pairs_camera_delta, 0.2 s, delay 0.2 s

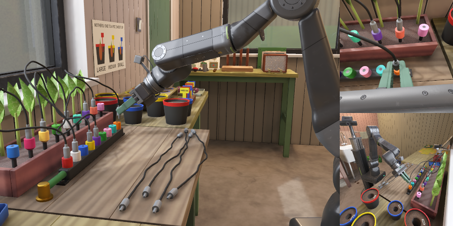R -152 -11 1056, -76 58 28, 19 -22 96, 11. Base. Camera 314, 0 -98 -22

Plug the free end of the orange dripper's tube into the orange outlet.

position x=-9 y=+12 z=+5 grip=-11 | base forward=+0 left=+0 turn_left=+0.0
